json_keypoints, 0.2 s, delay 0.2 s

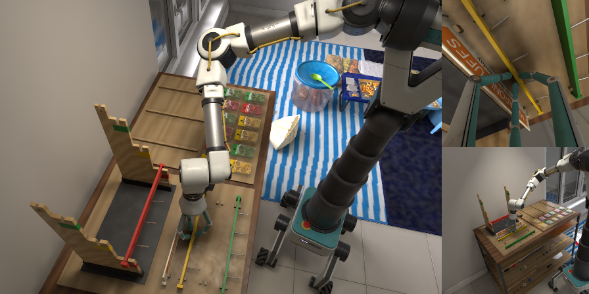R 529 -427 42, 17 4 -98, 68 72 15, 19, tips 0 -16 200, 13 8 200, -14 8 200. Base. Camera 862 -194 1020, -57 -25 -79, -45 89 4
{"arm": {"points": [508.5, -432.7, 159.7, 515.4, -441.2, 38.6, 541.9, -413.4, 44.4], "thumb": [0.0, -16.1, 199.9], "index": [13.1, 7.9, 199.6], "middle": [-14.1, 7.8, 199.9]}, "base": [0.0, 0.0, 0.000]}

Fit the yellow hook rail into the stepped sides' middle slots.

{"arm": {"points": [508.0, -433.0, 152.0, 518.9, -437.5, 31.8, 537.6, -417.8, 35.9], "thumb": [0.0, -9.3, 199.7], "index": [11.7, 6.2, 199.7], "middle": [-6.3, 3.7, 199.7]}, "base": [-0.2, 0.1, 0.000]}
